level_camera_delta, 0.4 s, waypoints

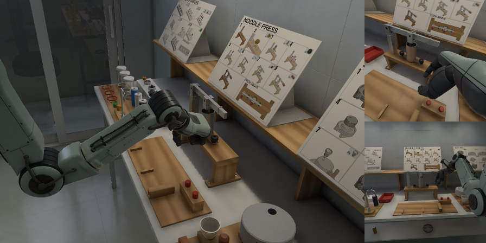R 25 551 862, -18 91 38, 89 -1 45, 17, tips 20 31 148, 21 81 150, 8 52 89, -13 48 79. Camera 746, 1 49 87, 100 -2 0

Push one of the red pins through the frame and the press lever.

R515599444501494502501t499499500i499501500m500500501r500500501
